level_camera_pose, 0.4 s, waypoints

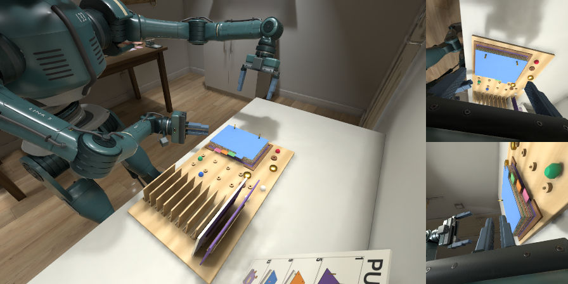R -39 432 599, 99 11 -4, -12 98 -15, 12. L 143 330 692, -24 92 -30, 79 1 -61, 110. Base. Camera 522, -2 63 77, 100 2 0
R490608400599511496488598485012 L536583423476592470579501439110 B500500500

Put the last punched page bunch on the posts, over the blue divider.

R492584389598517505486593465012 L536582423476592469580500440110
